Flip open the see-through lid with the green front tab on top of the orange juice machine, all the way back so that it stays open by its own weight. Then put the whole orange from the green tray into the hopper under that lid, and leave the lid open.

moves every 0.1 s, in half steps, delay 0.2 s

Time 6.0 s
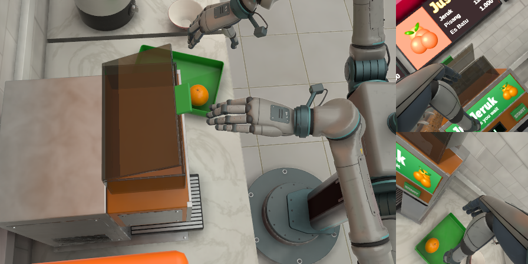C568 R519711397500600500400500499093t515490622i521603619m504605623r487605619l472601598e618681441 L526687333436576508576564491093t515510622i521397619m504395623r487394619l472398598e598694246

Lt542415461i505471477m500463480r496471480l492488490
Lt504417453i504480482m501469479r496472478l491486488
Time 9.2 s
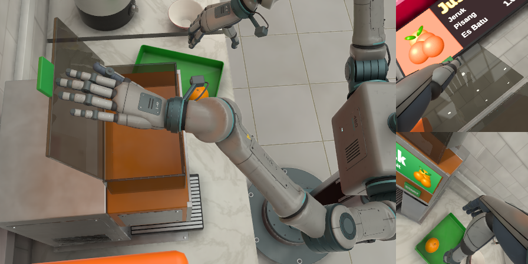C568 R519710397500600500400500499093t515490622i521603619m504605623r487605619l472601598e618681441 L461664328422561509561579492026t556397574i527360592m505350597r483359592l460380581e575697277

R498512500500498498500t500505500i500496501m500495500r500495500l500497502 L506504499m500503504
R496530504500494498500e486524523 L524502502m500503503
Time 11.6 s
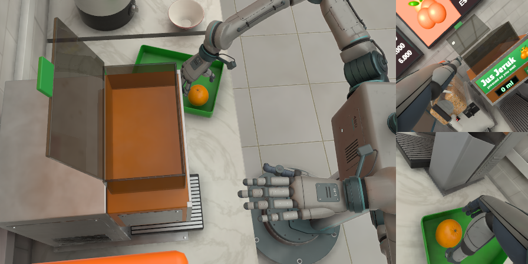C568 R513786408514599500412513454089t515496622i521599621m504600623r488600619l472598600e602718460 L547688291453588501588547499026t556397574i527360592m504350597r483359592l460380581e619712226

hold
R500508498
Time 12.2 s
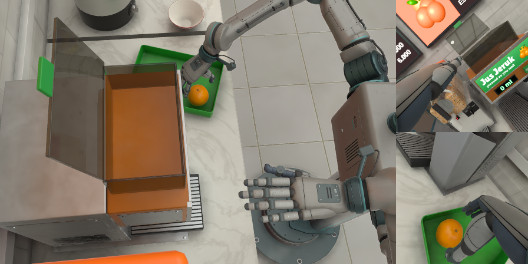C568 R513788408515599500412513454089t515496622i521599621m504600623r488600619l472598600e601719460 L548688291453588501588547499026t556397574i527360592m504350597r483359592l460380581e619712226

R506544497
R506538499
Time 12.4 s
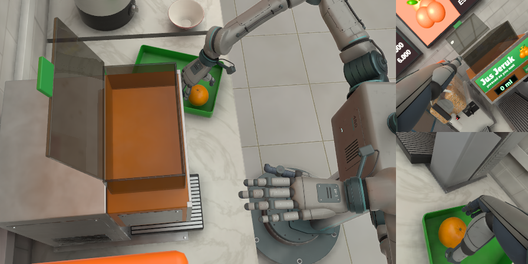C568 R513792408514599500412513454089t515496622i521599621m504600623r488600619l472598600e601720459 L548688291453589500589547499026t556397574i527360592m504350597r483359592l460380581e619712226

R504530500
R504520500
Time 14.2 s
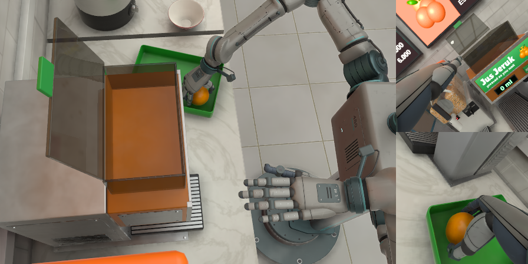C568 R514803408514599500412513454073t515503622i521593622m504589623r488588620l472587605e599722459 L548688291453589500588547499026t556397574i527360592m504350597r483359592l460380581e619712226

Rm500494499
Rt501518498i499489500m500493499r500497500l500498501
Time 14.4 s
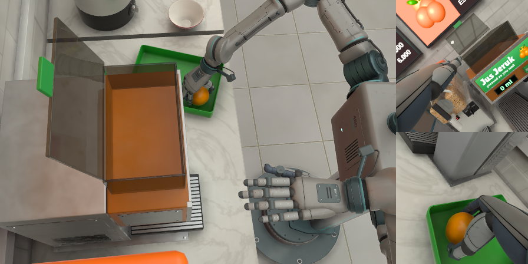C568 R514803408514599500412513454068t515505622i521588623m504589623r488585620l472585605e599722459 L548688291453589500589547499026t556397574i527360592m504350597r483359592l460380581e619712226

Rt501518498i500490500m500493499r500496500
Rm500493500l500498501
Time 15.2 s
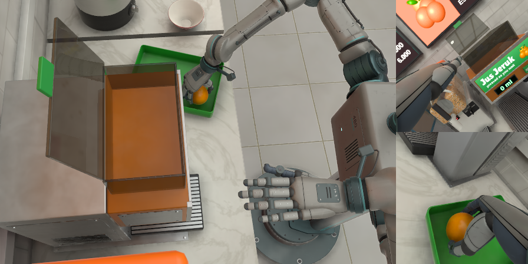C568 R514801408515599500412513454062t516509622i521585623m504587623r487583620l472583606e600721459 L547688291453589500589547499026t556397574i527360592m504350597r483359592l460380581e619712226

R483400486497504510500t499515498m501493499r500497500
R476398482497506512500
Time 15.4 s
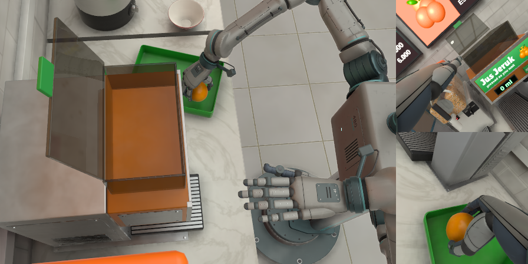C568 R513793407514599499412512454062t516509622i521585623m504587623r487583620l472583606e601719459 L547688291453589500589547499026t556397574i527360592m504350597r483359592l460380581e619712226

R474396480497506514500
R476396478497506514500
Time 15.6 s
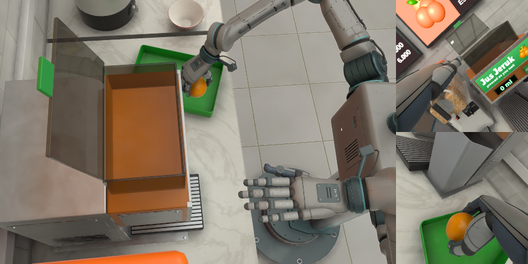C568 R511782406510599498411508455062t516509622i521585623m504587623r487583620l472583606e602717460 L548688291453589500589547499026t556397574i527360592m504350597r483359592l460380581e619712226

R476396478495506515500e499474490
R476396478495506515500e497476488
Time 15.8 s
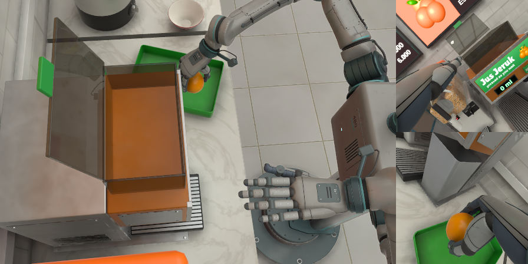C568 R508771404505600497410503457061t516509622i521585623m504587623r487583620l472583606e603714459 L547688291453589500589547499026t556397574i527360592m504350597r483359592l460380581e619712226

R476398480497506514500
R474394478498506516500
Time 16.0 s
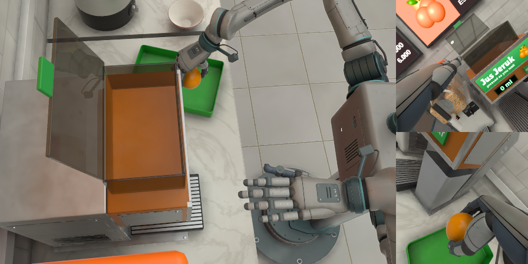C568 R506760401499600495409497459061t516509622i521585623m504587623r487583620l472583606e603711457 L547688291453589500588547499026t556397574i527360592m504350597r483359592l460380581e619712226

R474396478495506515500t498516498
R476396478495504515500
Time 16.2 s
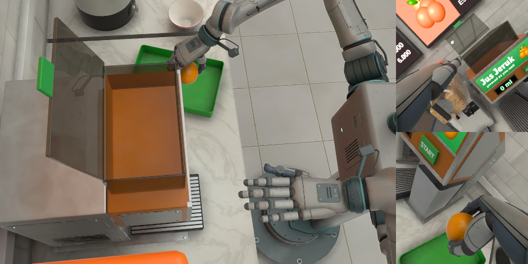C568 R503749399494600494408492461062t516509622i521585623m504587623r487582620l472583606e603707456 L548688291453589500589547499026t556397574i527360592m504350597r483359592l460380581e619712226

R478396478497504514500e491470475
R476396478498506516500e489470473
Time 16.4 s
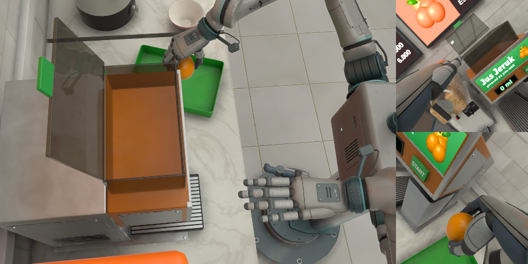C568 R500738397488599493408486464062t516509622i521585623m504587623r487582620l472583606e602703453 L547688291453589500589547499026t556397574i527360592m504350597r483359592l460380581e619712226

R476396478496506517500e489468469
R476396478497506514500e489466465
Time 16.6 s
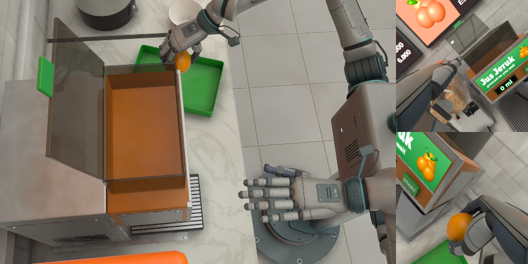C568 R497726394483598492408481465062t515509622i521585623m504587623r487583620l472583606e601700450 L548688291453589500589547499026t556397574i527360592m504350597r483359592l460380581e619712226

R476396478497506514500e486468461
R476396478496506517500
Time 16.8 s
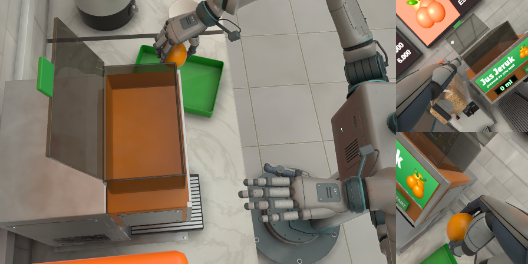C568 R494715392477597491409475468062t515509622i521585623m504587623r487583620l472583606e600696447 L547688291453588500588547499026t556397574i527360592m504350597r483359592l460380581e619712226

R476396478496506517500
R475396474498506516500
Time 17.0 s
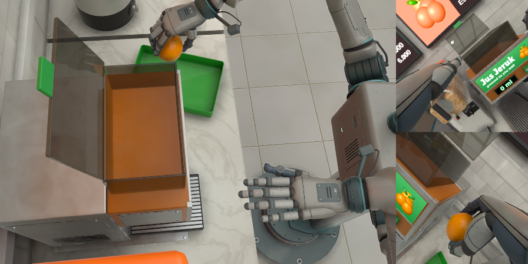C568 R491704390472596490409470470062t515509622i521585623m504587623r487583620l472583606e598693443 L548688291453588500588547499026t556397574i527360592m504350597r483359592l460380581e619712226

R475398468498506516500
R476406458496508519500
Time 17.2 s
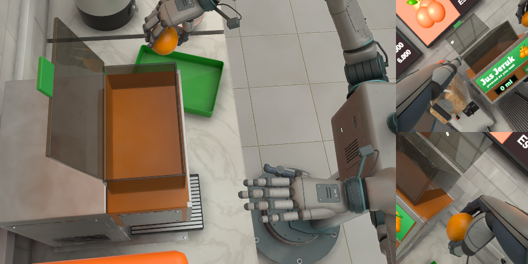C568 R488693387466594489411465472062t515509622i521585623m504587623r487583620l472583606e597689438 L547688291453589500589547499026t556397574i527360592m504350597r483359592l460380581e619712226

R477412446496508519500e482480435
R479426432496508520500e479484434
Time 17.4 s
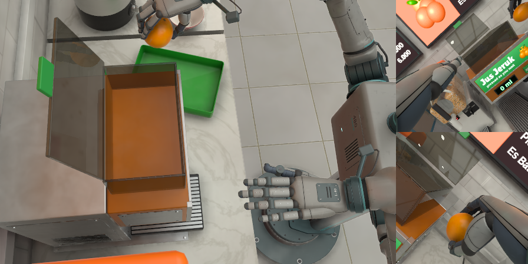C568 R485682384461591489412459475062t515509622i521585623m504587623r487583620l472583606e595686431 L548688291453589500589547499026t556397574i527360592m504350597r483359592l460380581e619712226

R480440418496508520500e485484429
R483458405496508520500
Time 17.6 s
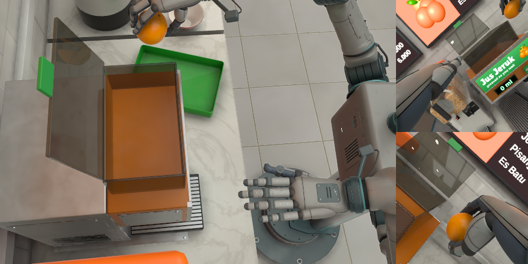C568 R482672379455588489414453478062t515509622i521585623m504587623r487583620l472583606e593683424 L548688291453589500589547499026t556397574i527360592m504350597r483359592l460380581e619712226

R486476397496506519500
R490490398496506517500
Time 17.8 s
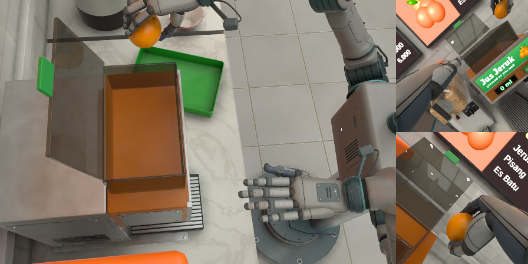C568 R480667372449586489417448481062t515509622i521585623m504587623r487583620l472583606e591682416 L547688291453589500589547499026t556397574i527360592m504350597r483359592l460380581e619712226

R493502406497506514500
R495508426497504512500
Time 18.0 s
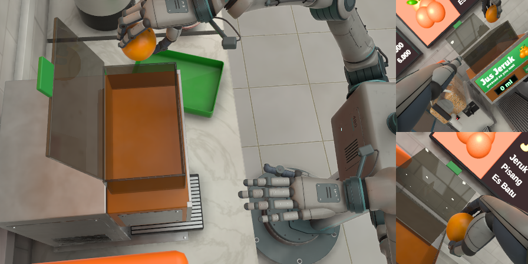C568 R478663359442581489421441484062t515509622i521585623m504587623r487583620l472583606e590680408 L547688291453589500589547499026t556397574i527360592m504350597r483359592l460380581e619712226

R497508450499502508500
R499504472
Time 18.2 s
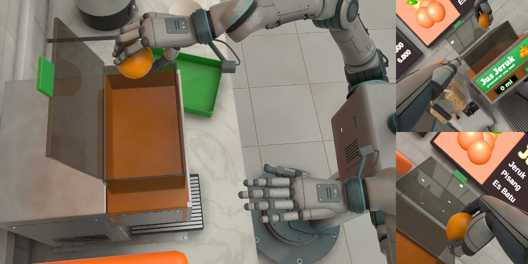C568 R477662351439578489423438486062t515509622i521585623m504587623r487583620l472583606e590679401 L547688290453589500589547499026t556397574i527360592m504350597r483359592l460380581e619712226

R501500490498500502500
hold
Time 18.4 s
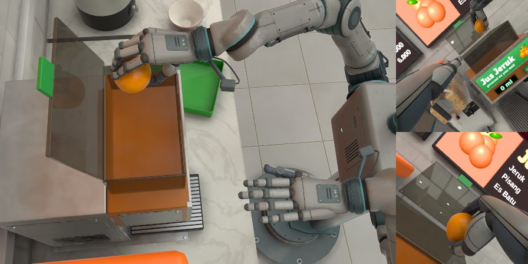C568 R476664342436576490425435488062t515509622i521585623m504587623r487583620l472583606e590679397 L547688290453589500589547499026t556397574i527360592m504350597r483359592l460380581e619712226

Rt500516498m501494500r501497499
hold
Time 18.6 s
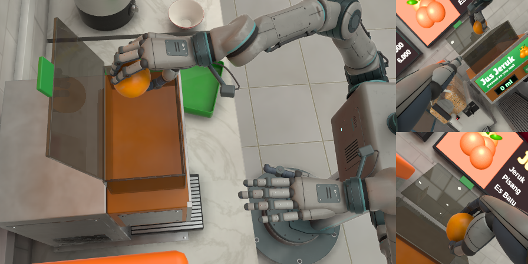C568 R476664340435575489426434488062t515509622i521585623m504587623r487583620l472583606e590679396 L547688290453589500589547499026t556397574i527360592m504350597r483359592l460380581e619712226

hold
R500514500502500496500e493504507
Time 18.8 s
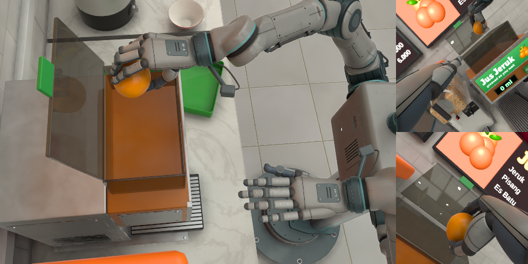C568 R476664341435575489426434488062t515509622i521585623m504587623r487583620l472583606e590679396 L547688291453589500589547499026t556397574i527360592m504350597r483359592l460380581e619712226

R500532502503500490500
R498554502502500482500
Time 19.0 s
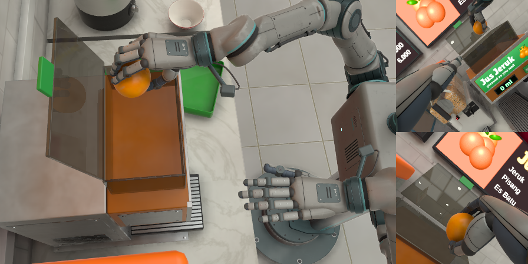C568 R476664341435575489426434488062t515509622i522585623m504587623r488583619l472583606e590679396 L547688291453589500589547499026t556397574i527360592m504350597r483359592l460380581e619712226

R498568500504500478500
R500568498504500476500
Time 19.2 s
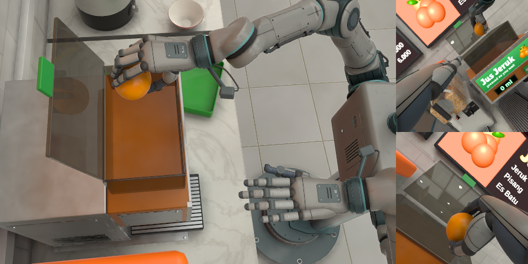C568 R476667341437577490424437488062t515509622i522585623m504587623r488583619l472583606e589679397 L548688290453588501588547499026t556397574i527360592m504350597r483359592l460380581e619712226

R502562498504500476500
R502552498504500478500
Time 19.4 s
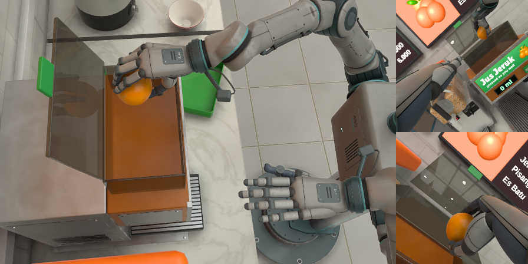C568 R476675341444582491419443487062t515509622i522585623m504587623r488583619l472583606e588680398 L548688291453589500589547499026t556397574i527360592m504350597r483359592l460380581e619712226

R502542500504500480500
R500534500502500482500
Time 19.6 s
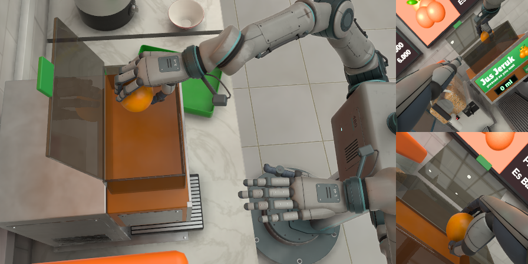C568 R476680341450586491415449487062t515509622i522585623m504587623r488583619l472583606e587681398 L547688291453589501589547499026t556397574i527360592m504350597r483359592l460380581e619712226

R500528500502500484500
R500524500503500488500
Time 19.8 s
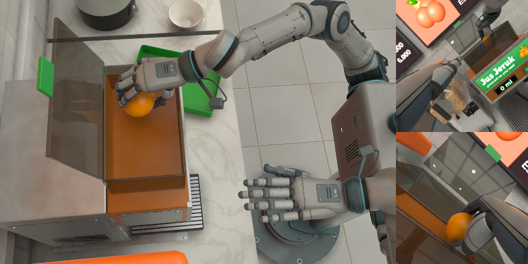C568 R477687341459591493410458486062t515509622i522585623m504587623r488583619l472583606e585683397 L547688291453589500589547499026t556397574i527360592m504350597r483359592l460380581e619712226

R502518498503500492500
R502516500501500492500
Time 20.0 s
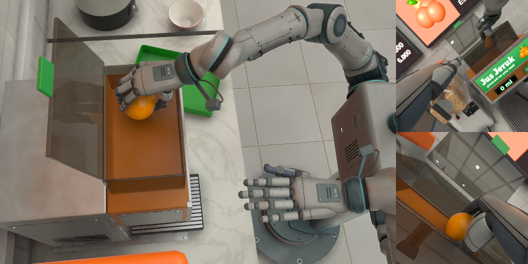C568 R477690341463593494408463486062t515509622i522585623m504587623r488583619l472583606e583685395 L547688291453589500589547499026t556397574i527360592m504350597r483359592l460380581e619712226

R502514500501500492500
hold
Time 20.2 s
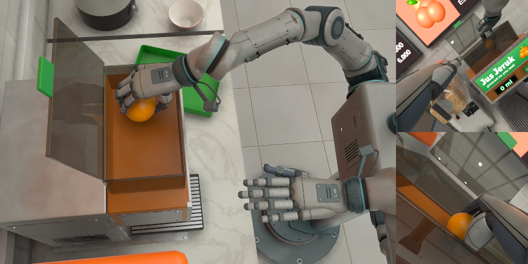C568 R477693341468595495407467485062t515509622i522585623m504587623r488583619l472583606e583685394 L547688291453589500589547499026t556397574i527360592m504350597r483359592l460380581e619712226

R500502500t501516497i498490500r501496500
hold
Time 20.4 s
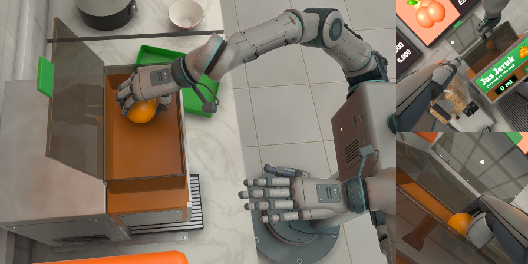C568 R477694341471595495406470485062t515509622i522585623m504587623r488583619l472583606e582686394 L548688291453589500589547499026t556397574i527360592m504350597r483359592l460380581e619712226

hold
Rt500508499i499495500m500497500r500498500
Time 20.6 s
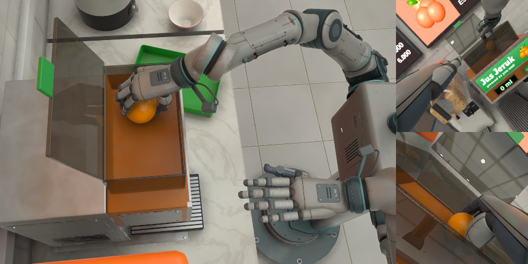C568 R477695341471596495406471485061t515509622i522585623m504587623r488583619l472583606e582686393 L548688291453589500589547499026t556397574i527360592m504350597r483359592l460380581e619712226

Rt499500500i501500500m500499500r499500500
R500498498t499497500i501502500m500502500r500502500l500502499
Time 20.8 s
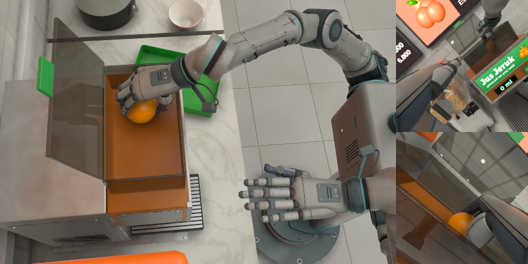C568 R477695341471596495406471485061t516510622i521585623m504587623r488583619l472583606e582686393 L548688291453588500588547499026t556397574i527360592m504350597r483359592l460380581e619712226

Rt499495500i500504500m500504500r500504500l500504499
R500498500t499490500i500511499m500510500r501510500l501509497
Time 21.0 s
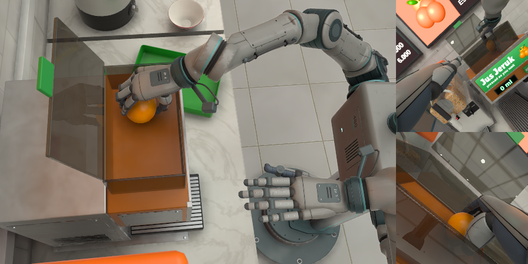C568 R477695341471596495406471485062t516510622i521586623m504587623r488583619l472583606e582686393 L548688291453588500588547499026t556397574i527360592m504350597r483359592l460380581e619712226

Rt500485499i500513497m500515500r500516500l500512496
R500496502t500489500i500510498m500509500r500513500
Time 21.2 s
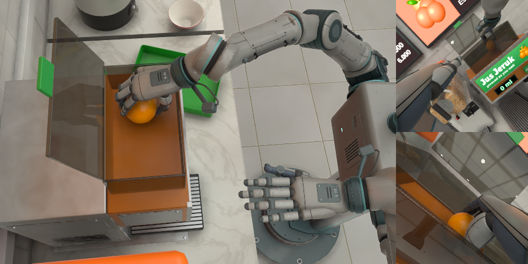C568 R477694341471596495406471485067t515506622i522588623m504589623r488585619l472584606e582687393 L548688291453589500589547499026t556397574i527360592m504350597r483359592l460380581e619712226

R500496500t500495500r500508500l499508496
R500496498
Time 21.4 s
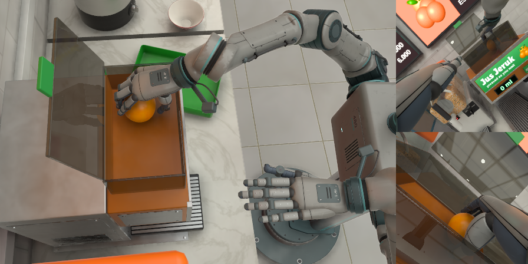C568 R477694341471596495406471485076t515502623i521593622m504594623r488590619l473589604e582686393 L547688291453589500589547499026t556397574i527360592m504350597r483359592l460380581e619712226

R500494500r500501500
R500486500499500506500t500501500
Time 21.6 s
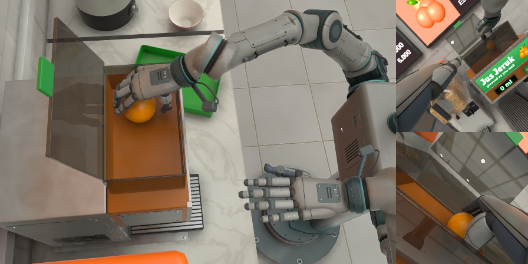C568 R477694341471596495406471485092t515493622i522600620m504601623r488600619l472596601e581687393 L548688291453588500588547499026t556397574i527360592m504350597r483359592l460380581e619712226

R500478500497500512500e508492517
R502470502498500518500
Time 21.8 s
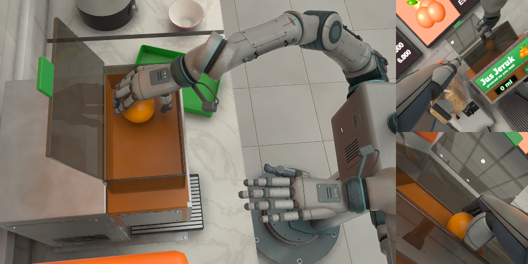C568 R477693341471596495406471485091t515494622i521600620m504601623r488601619l472598600e581687392 L548688291453589500589547499026t556397574i527360592m504350597r483359592l460380581e619712226

R502462502496500520500
R500454502496500524500
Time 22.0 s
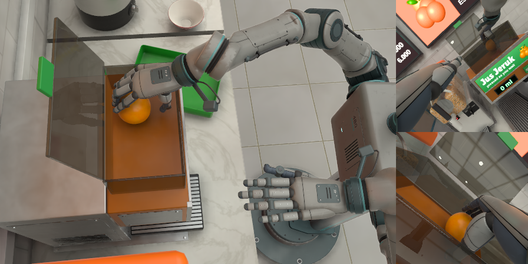C568 R477691341467594495407467485091t515494622i521600620m504601623r488601619l472599600e582686394 L547688290453589501589547499026t556397574i527360592m504350597r483359592l460380581e619712226

R500448500497500526500
R502436500495500529500i500499500
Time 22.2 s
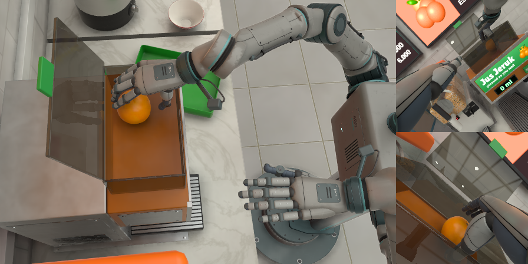C568 R477687341460591493410459486091t515495622i521600620m504601623r488601619l472599600e584684396 L548688291453589501589547499026t556397574i527360592m504350597r483359592l460380581e619712226

R508426501495500531500
R533426505495500529500e542470522
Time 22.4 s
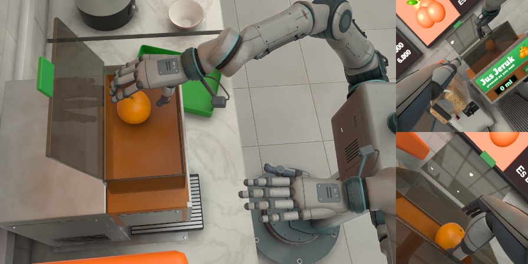C568 R476681341451587492414450486091t515495622i521600620m504601623r488601619l472599600e587681397 L548688291453589501589547499026t556397574i527360592m504350597r483359592l460380581e619712226

R563436506496500522500e560462536
R587456507497500514500e575460543
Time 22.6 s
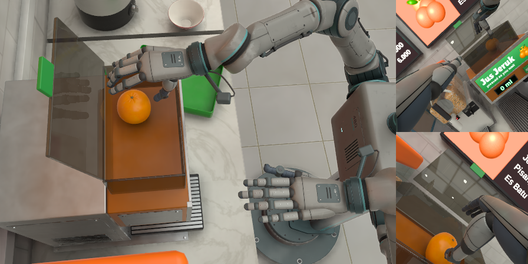C568 R477673341441580491421441487090t515495622i521599620m504601623r488601619l472599600e590679398 L547688291453589501589547499026t556397574i527360592m504350597r483359592l460380581e619712226

R597478510e571470551
R601494510e552486563
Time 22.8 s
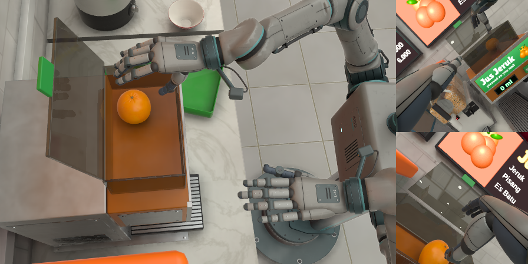C568 R483666341434575490426434488090t515495622i521599620m504601623r488601619l472599600e596675402 L547688290454589501589546499026t556397574i527360592m504350597r483359592l460380581e619712226

R597502508500500496500e533500567
R587506507499500494500e520508562
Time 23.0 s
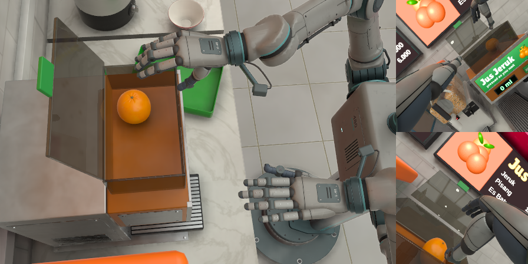C568 R493663342432573489428431489090t515495622i521599620m504601623r488601619l472599600e605671407 L548688291453589501589547499026t556397574i527360592m504350597r483359592l460380581e619712226

R575506507501500494500e509512551
R557502504e500514536
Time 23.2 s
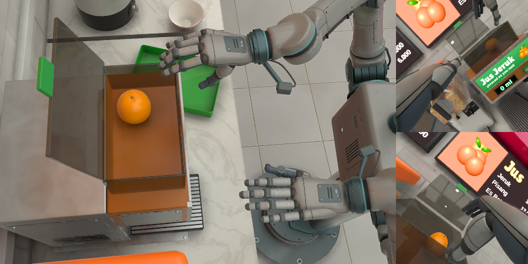C568 R502663343432573489428431489090t515495622i521599620m504601623r488601619l472599600e609671415 L548688290453588501588547499026t556397574i527360592m504350597r483359592l460380581e619712226

R538502502e494512523
R518502500e495508511
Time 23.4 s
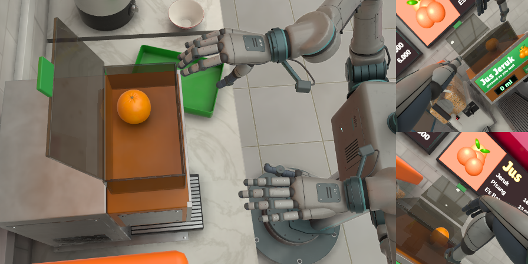C568 R513663344433574489427432489090t515495622i521599620m504601623r488601619l472599600e610672421 L548688291453589501589547499026t556397574i527360592m504350597r483359592l460380581e619712226

Re496502502
hold
